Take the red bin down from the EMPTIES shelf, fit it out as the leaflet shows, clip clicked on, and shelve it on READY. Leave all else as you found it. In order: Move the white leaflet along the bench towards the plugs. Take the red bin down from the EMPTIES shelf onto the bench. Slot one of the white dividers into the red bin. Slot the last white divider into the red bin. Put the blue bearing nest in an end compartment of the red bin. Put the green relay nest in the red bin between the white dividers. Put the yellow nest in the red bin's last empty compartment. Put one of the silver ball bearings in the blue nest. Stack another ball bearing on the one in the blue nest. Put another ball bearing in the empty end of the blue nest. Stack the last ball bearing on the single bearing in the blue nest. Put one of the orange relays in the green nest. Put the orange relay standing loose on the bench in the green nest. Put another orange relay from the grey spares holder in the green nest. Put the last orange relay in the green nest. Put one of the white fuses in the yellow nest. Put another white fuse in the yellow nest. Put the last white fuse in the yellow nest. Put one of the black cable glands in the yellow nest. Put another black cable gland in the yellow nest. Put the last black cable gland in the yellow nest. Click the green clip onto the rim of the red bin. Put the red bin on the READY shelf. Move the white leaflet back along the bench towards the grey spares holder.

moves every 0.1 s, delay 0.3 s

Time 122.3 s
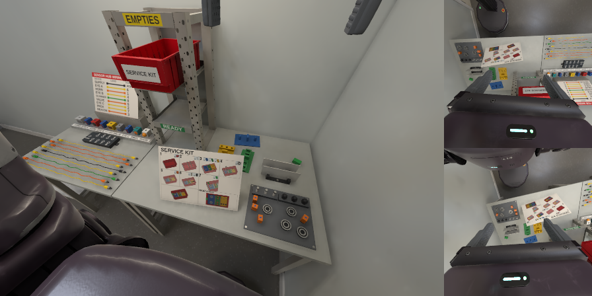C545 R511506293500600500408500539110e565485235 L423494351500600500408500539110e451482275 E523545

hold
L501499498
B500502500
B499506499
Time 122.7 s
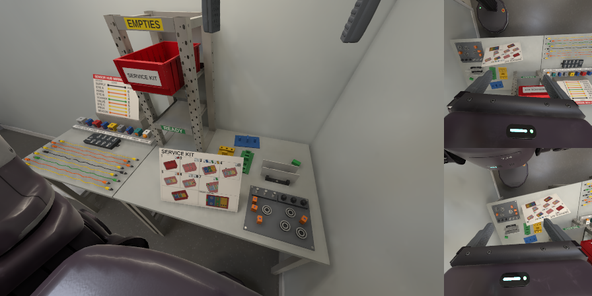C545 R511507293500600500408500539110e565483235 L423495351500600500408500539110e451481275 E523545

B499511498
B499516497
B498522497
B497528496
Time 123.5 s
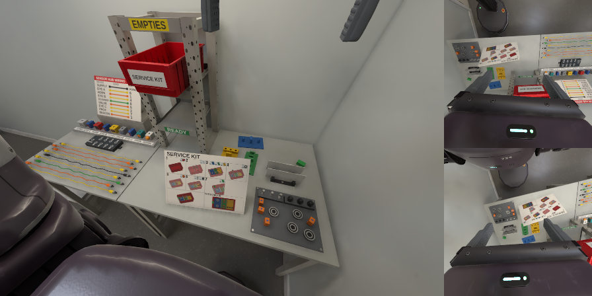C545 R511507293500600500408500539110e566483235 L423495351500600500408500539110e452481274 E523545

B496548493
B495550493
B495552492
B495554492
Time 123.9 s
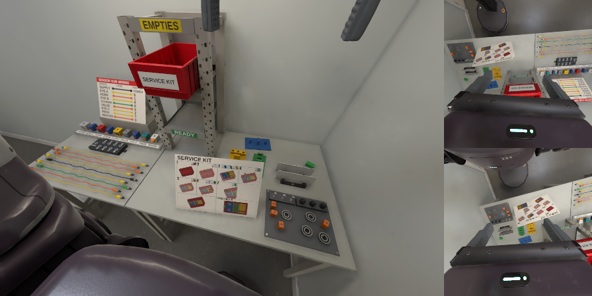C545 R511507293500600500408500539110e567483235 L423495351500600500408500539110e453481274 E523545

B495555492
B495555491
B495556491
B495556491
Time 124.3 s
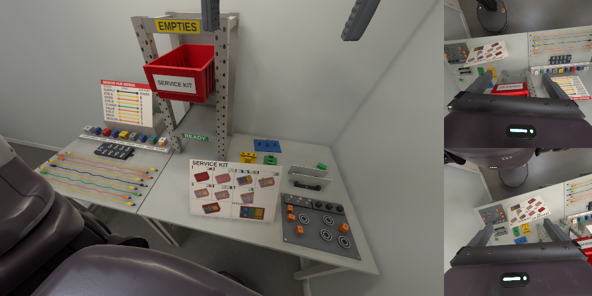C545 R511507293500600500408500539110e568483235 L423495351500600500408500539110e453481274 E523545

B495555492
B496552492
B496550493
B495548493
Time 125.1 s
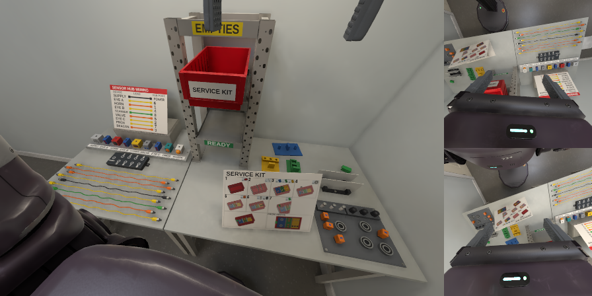C545 R511507293500600500408500539110e568483234 L424495351500600500408500539110e454481274 E523545

B498528496
B498523497
B498518497
B499513498
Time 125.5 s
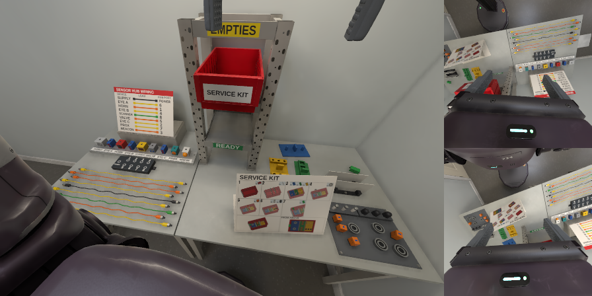C545 R511507293500600500408500539110e568483234 L424495351500600500408500539110e453481274 E523545

B499507499
hold
hold
hold
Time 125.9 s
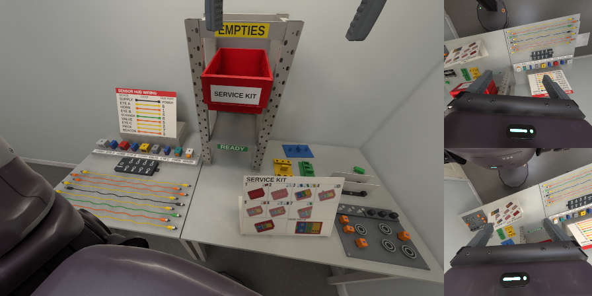C545 R512506293500600500408500539110e567483234 L424495350500600500408500539110e452481274 E523545

hold
hold
hold
hold
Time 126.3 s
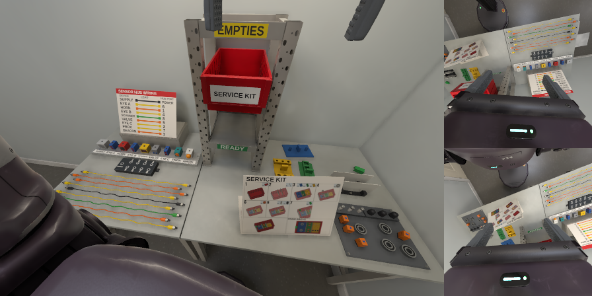C545 R511506293500600500408500539110e565483235 L424494351500600500408500539110e451481275 E523545

hold
hold
hold
E495500
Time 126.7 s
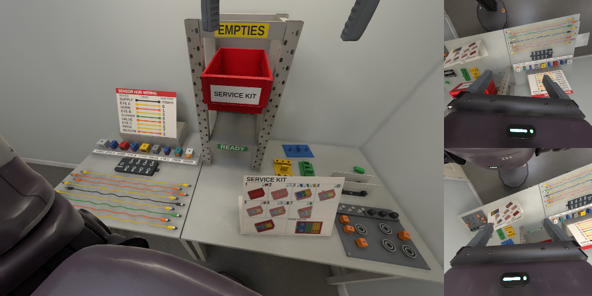C545 R511507293500600500408500539110e565483235 L423495351500600500408500539110e451481275 E523545

E475500
L499500499 E450500
E434500
E440500
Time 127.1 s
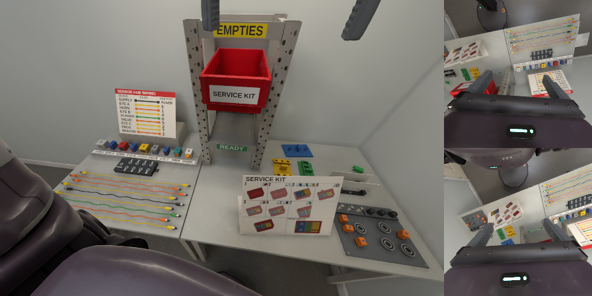C545 R510506293500600500407500537110e565483236 L422495350500600500407500538110e450481274 E522545

hold
hold
hold
hold
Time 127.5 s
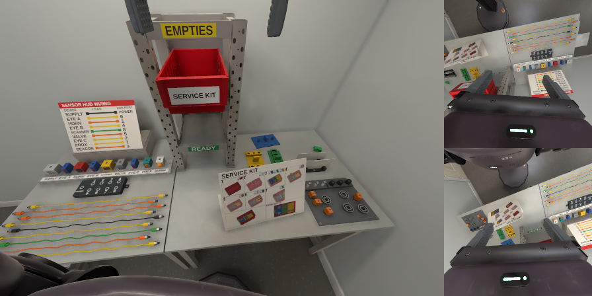C545 R494507294500600500401500513110e562483252 L395495327500600500401500514110e441481261 E508545

hold
hold
hold
hold
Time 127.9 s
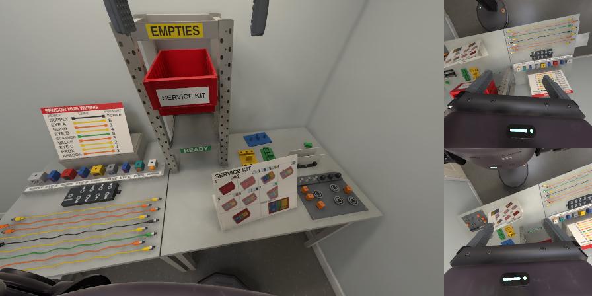C545 R492506294500600500400500510110e561483254 L391495323500600500401500510110e440481259 E506545

R502500497499502501500
R502500497496506504500
R502500497492510507500
R503499497489514509500
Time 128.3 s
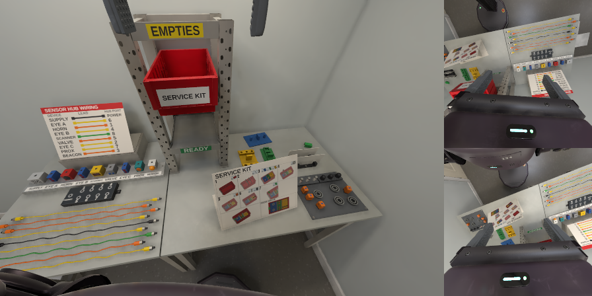C545 R492507294500600500401500510110e561483254 L391495323500600500401500510110e440481259 E506545

R504499498486519511500
R504498500482524513500
R505496502479528513500
R506495506476532513500
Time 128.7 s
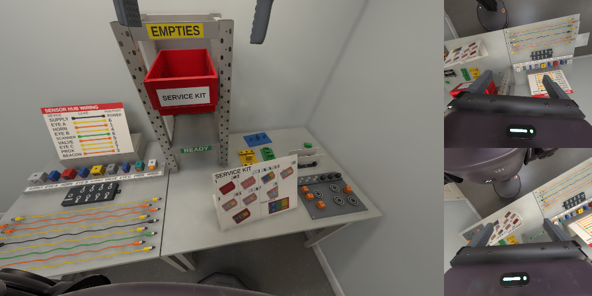C545 R492507293488598487404492529110e566485257 L391495323500600500401500510110e440481259 E506545

R508495512472536513500
R511496519469539513500
R515500526467540511500
R520505533464542509500
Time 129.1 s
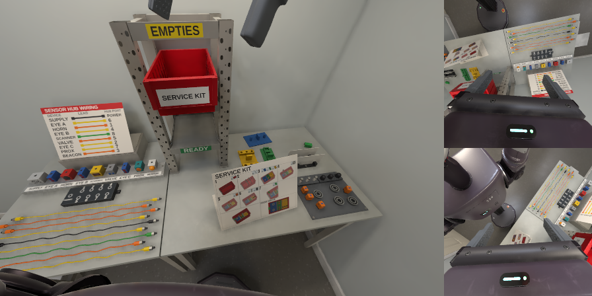C545 R494505296458585467430493571110e580491262 L391495323500600500401500510110e440481259 E506545

R526512538462543507500e543537500
R533522541461543505500e542541497
R539533541461543503500e538541492 L501499497
R544542539461543501500e534540486
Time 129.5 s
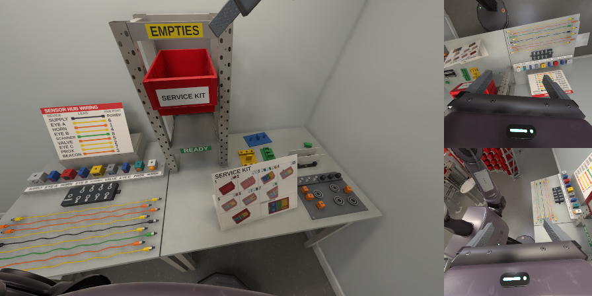C545 R501506309424557467484533593110e598503265 L391495323500600500401500510110e439481258 E506545

R549552534460542499500e530538482
R553561526461540498500e526537479
R554566517463538496500e522535477
R555568507465536495500e517531475
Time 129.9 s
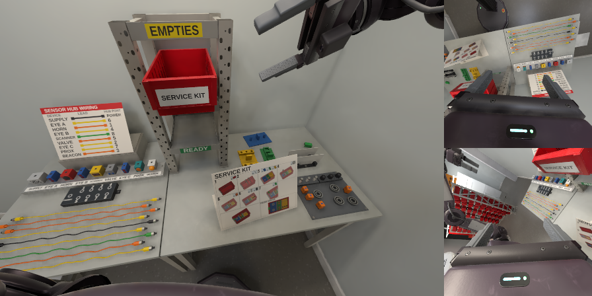C545 R518522328409541495533581549110e616522261 L391494322500600500401500510110e439481258 E506545

R553567497468533494500e514526473
R551564489471530492500e510521475
R547559483474527492500e507519477
R541550480478523493500e505515479
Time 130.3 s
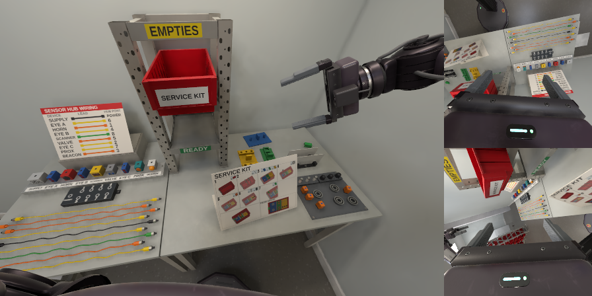C545 R543552335416550521545586475110e626538249 L391495323500600500401500510110e439481258 E506545

R535542479482519493500e503512483
R528533480485515493500
R521524483489511495500
R513514488493507497500
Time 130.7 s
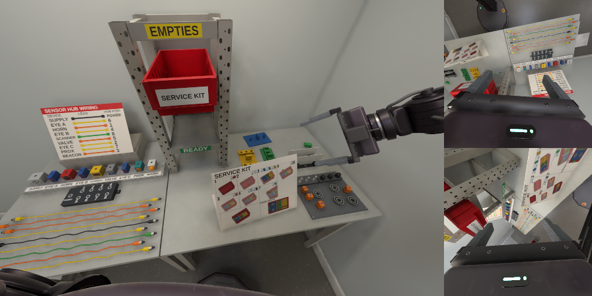C545 R563577328433568529533563430110e630547237 L391495323500600500401500510110e439481259 E506545

R505507493496503498500
hold
hold
hold
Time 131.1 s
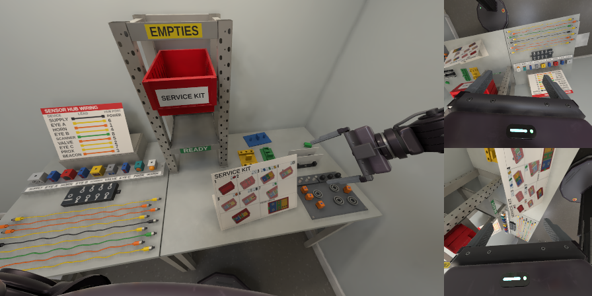C545 R572587322441576528525550417110e631551231 L391495323500600500401500510110e439481259 E506545

hold
hold
R499499498
R498498497
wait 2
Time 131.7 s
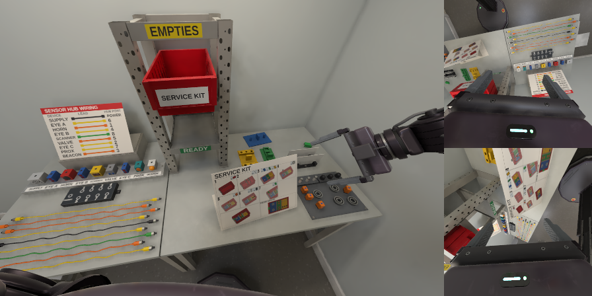C545 R572587322442577528525549416110e631550231 L391495323500600500401500510110e439481259 E506545

hold
L498502498500499500500
L494507497498495500500
L489515494495490501500
L483524491493485502500e508504516
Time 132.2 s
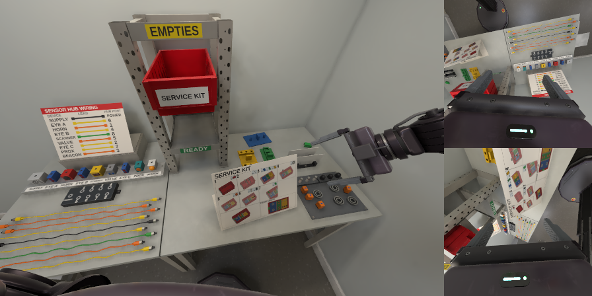C545 R572587321442577528525549417110e631551231 L391495323500600500401500510110e439481259 E506545

R499499499 L477529485491479503500e510506520
L474532477490475504500e511508523
L473532467489471506500e514510526
L473528457489467509500e516512528
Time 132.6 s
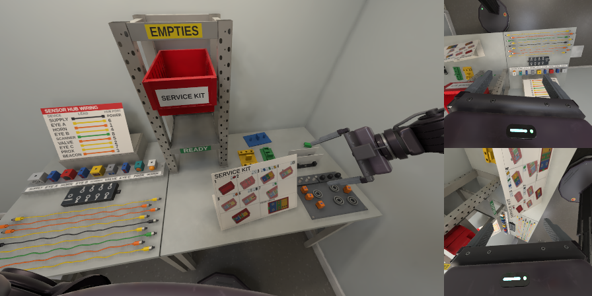C545 R572587322442577528525549417110e631551231 L387501321499600493400499496110e441482262 E506545

L477522448489465512500e518514528
L484515441489465514500e519517528
L492507438489466516500e519519528
L500500438490467517500e519520527
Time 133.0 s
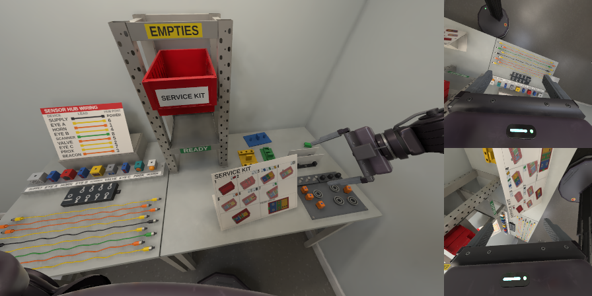C545 R572587321442577528525549417110e631551231 L376515307497597476412486454110e447486272 E506545

L508495442492469517500e518520524
L514493448493472517500e516520521
L516492455494476515500e514519519
L517492463496481512500e511517515
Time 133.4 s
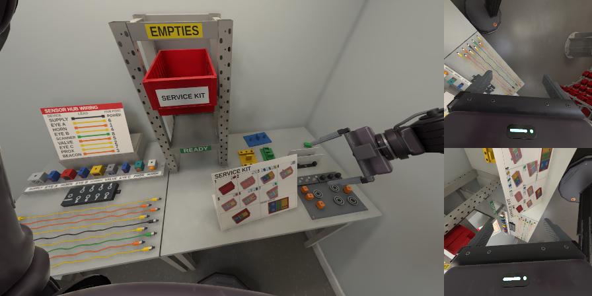C545 R572587321442577528525549417110e631551231 L372519281492591459453461421110e456493283 E506545

L515494473497486509500e509514512
L510496483498491506500e505510509
L504498491498495503500
L499500496499498501500
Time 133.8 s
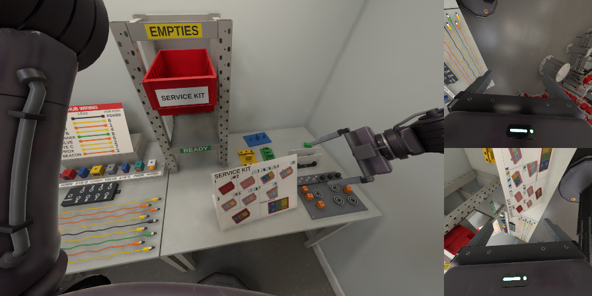C545 R572587321442577528525549417110e631551231 L379516262489585449494448415110e462500289 E506545

hold
hold
hold
hold
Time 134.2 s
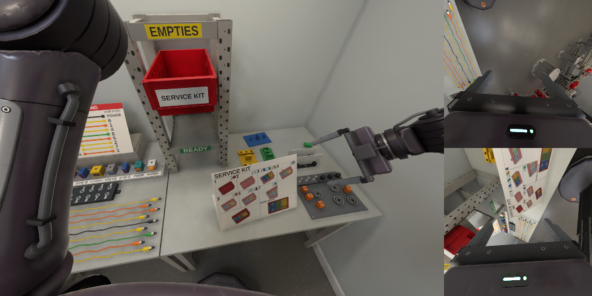C545 R572587321442577528525549417110e631551231 L382515257488583446506446416110e463502291 E506545

hold
L498500498
L498500497
hold
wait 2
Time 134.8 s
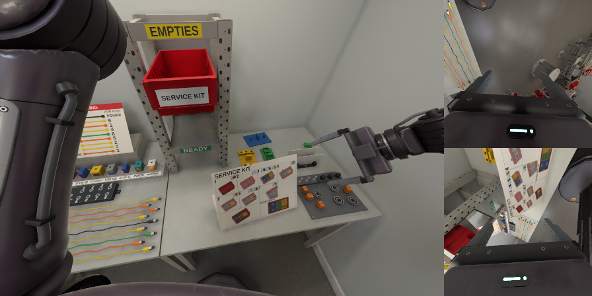C545 R572587321442577528525549417110e631551231 L382515257489583446505446416110e463502291 E506545

L499503492497498498500
L500505484494496496500
L499507479491493495500
L499507477488491494500
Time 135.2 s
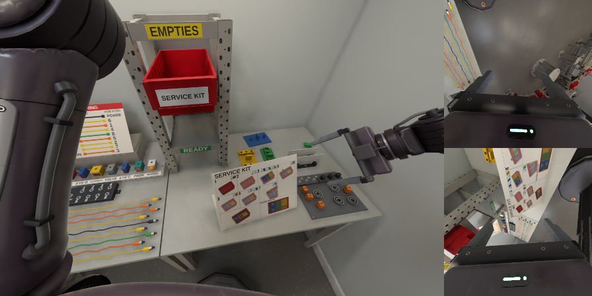C545 R572587321442577528525549417110e631551231 L382515257489583445506446416110e463502291 E506545

L502504476487489494500
L506499476486488495500
L511495478486488496500
L515491480486489497500
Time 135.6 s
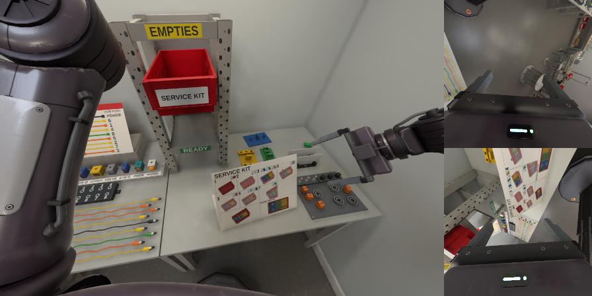C545 R572587321442576528525549417110e631551231 L382518248503574433510433426110e457508299 E506545

L518488484486489499500
L521486488487488500500
L523484493487488501500
L525482497486489502500
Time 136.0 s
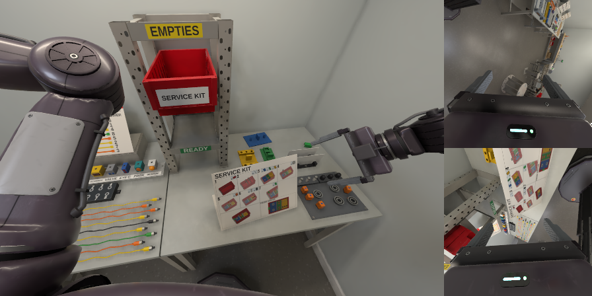C545 R572587321442577528525549417110e631551231 L388515239520558421517418445110e447524309 E506545

L527482502486490503500
L529483507486490504500
L531484511485489506500
L533485515485490506500
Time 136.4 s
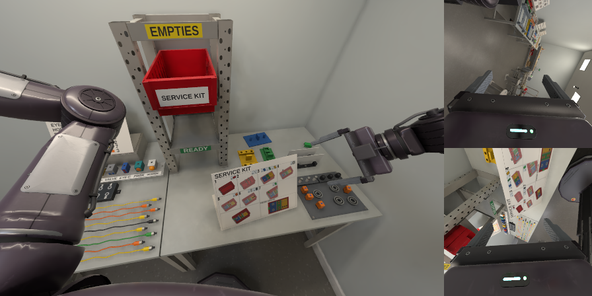C545 R572587321442577528525549417110e631551231 L399507237533541415527410467110e435542314 E506545

L533489519486491506500
L532492522486491507500
L531496524486491508500
L530500526486492508500
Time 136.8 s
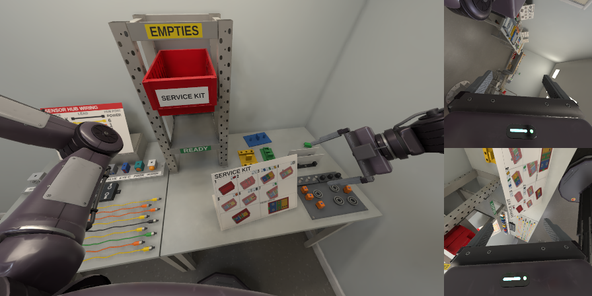C545 R572587321442577528525549417110e631551231 L414501244543525413539408492110e424562312 E506545

L530504527487493508500
L530507528487493509500
L530511529486493509500
L529516529486493509500
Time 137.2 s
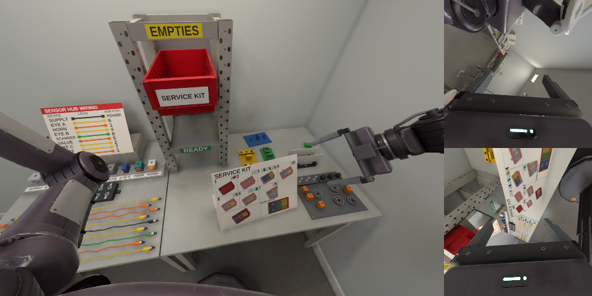C545 R572587321442577528525549417110e631551231 L428500256551512415549415517110e412578304 E506545

L528520528486493510500
L526523527487493511500
L524527525487494511500
L523530523488494511500
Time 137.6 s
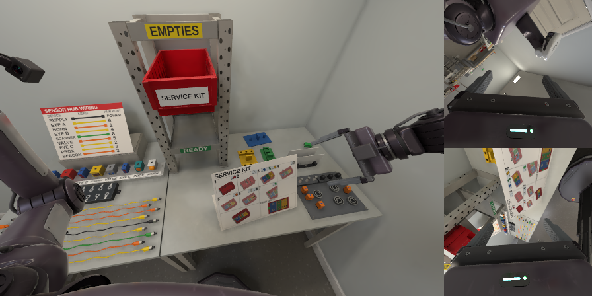C545 R572587321442577528525549417110e631551231 L442506269558502418558429540110e399587290 E506545

L522532521488494512500
L521535519488495513500
L519537516489496513500
L518538513490496513500
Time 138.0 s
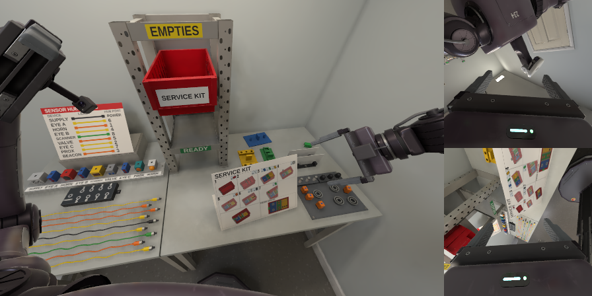C545 R572587321442577528525549417110e631551231 L453518281565496424564449558110e386587275 E506545

L518539511490496514500
L517539508490496515500
L513532505493497512500
L509525502495498510500
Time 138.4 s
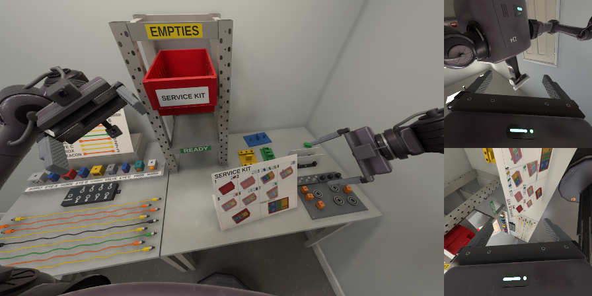C545 R572587321442577528525549417110e631551231 L461535289570496429568474568110e376576263 E506545

L507521501496498509500
L507521500496498509500
L508523499496498510500
L510526499496499511500
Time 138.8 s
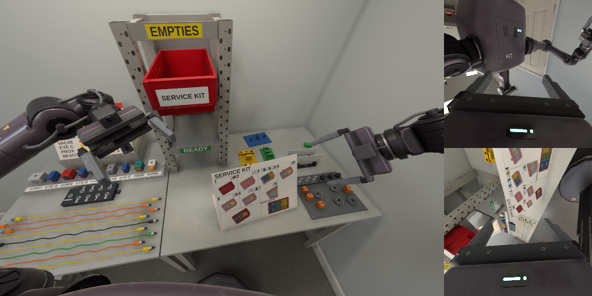C545 R572587321442577528525549417110e631551231 L467549292573501432568494573110e372562260 E506545

L512529499495499513500
L513532499495498516500
L514534499496498518500
L514533499497498518500
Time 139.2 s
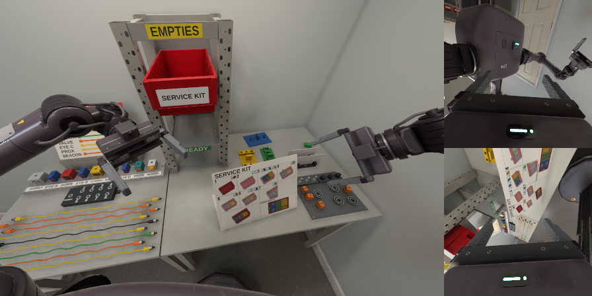C545 R572587321442577528525549417110e631551231 L471560293574508433566509574110e373558264 E506545

L513531499498498518500
L512529500499498517500
L511528502500497517500
L510527503501496518500
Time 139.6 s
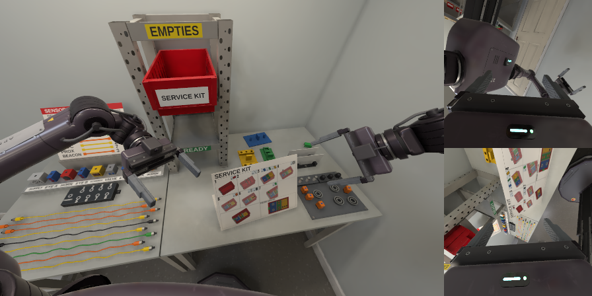C545 R572587321442577528525549417110e631551231 L477575293572523434558531575110e376558273 E506545

L509526504502496518500e511498518
L508524506502495517500e511497516
L507522507503494517500e511497515
L505521508504494517500e511495516
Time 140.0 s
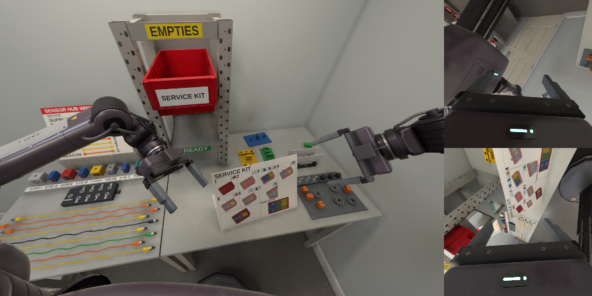C545 R572587321442577528525549417110e631551231 L482588295566541438544545577110e380559280 E506545

L503520510505494516500e510490515
L502518512506493516500e510485513
L500516513506492516500e510486512
L499515514506491514500e509487509
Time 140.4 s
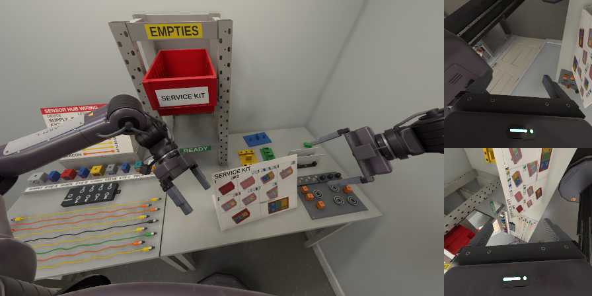C545 R572587321442577528525549417110e631551231 L485598299558560445525551582110e385557287 E506545

L497513515507491513500e507487508
L495511516508491513500e509484507
L493510518508491513500e509486508
L492509520508490512500e509484506
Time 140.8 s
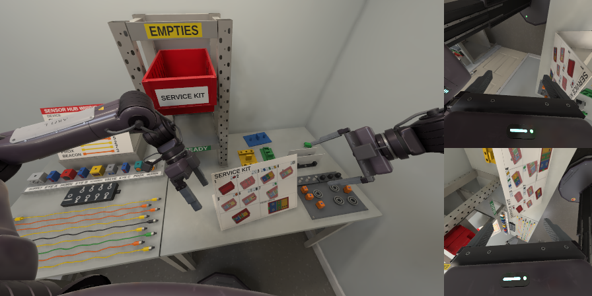C545 R572587321442577528525549417110e631551231 L485605305548577458502547588110e388551291 E506545

L492507519508490511500e509483505
L493504514507493508500e506491504
L495501508505496505500e503496503
L496500502502498502500e501498501
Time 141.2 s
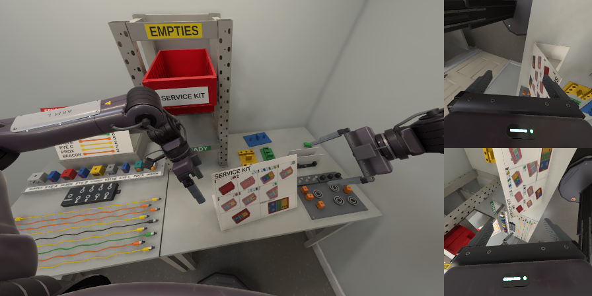C545 R572587321442577528525549417110e631550231 L482610314537589474481534592110e392544294 E506545

L498500499
hold
hold
L520507515500500500460
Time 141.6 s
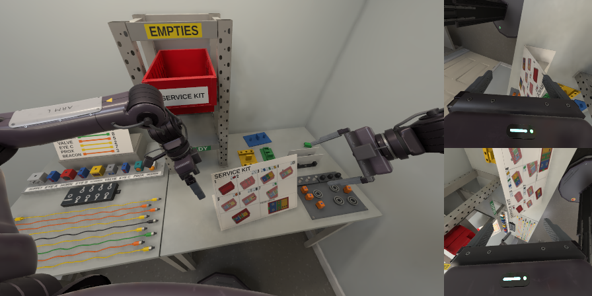C545 R572587321442577528525549417110e631551231 L481611318532593481474528592110e393542294 E506545

L541514530500500500460
L549517535500500500460
L550517536
L549516534e556501524
L547515533501500500460
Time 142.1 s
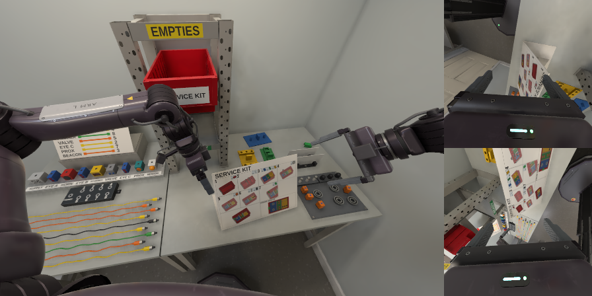C545 R572587321442577528525549417110e631551231 L490614325532593481474528592110e403542302 E506545

L546515533501500500462
L545516533
L540514530501499499500
L534511526
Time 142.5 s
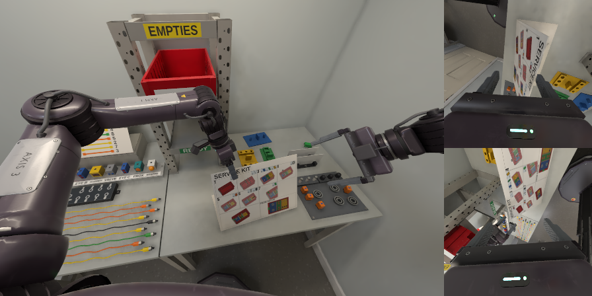C545 R571587321442577528525549416110e630551230 L511621340532593481474528592073e426543312 E506545

L524508518
L514504510
L506501504
L501500501
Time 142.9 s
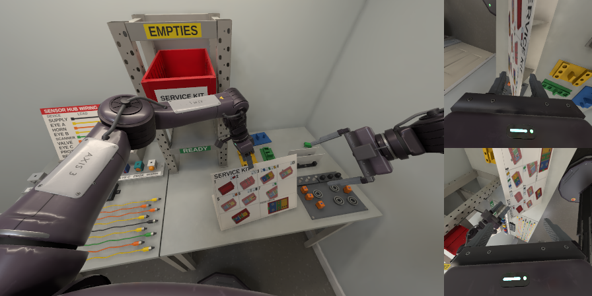C545 R571587321442577528525549417110e630551230 L529628354532593481473529592050e453547314 E506545

hold
hold
hold
hold
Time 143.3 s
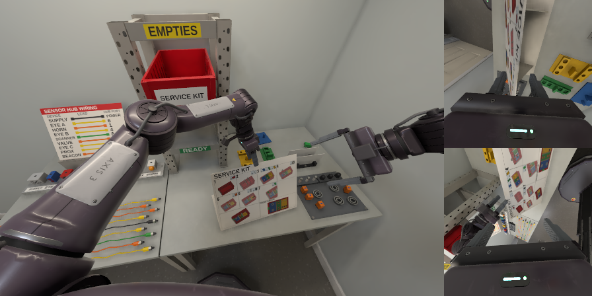C545 R571587321442577528525549417110e630551230 L534629357532593481473528592050e462549313 E506545

hold
hold
L497498497
hold
